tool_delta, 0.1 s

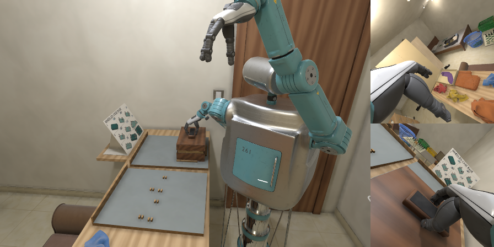R 42 688 1454, 0 100 1, -99 0 11, 40, tips 15 18 124, 24 73 125, 7 74 126. L 84 69 576, -14 98 -15, 66 20 73, 96, tips 15 12 123, 21 -106 124, 4 -106 125. Base. Camera 847, 0 39 92, 100 1 0

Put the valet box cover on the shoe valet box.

R501500503500499500485t503528493i498487497m499486496 L499500500 B500500500
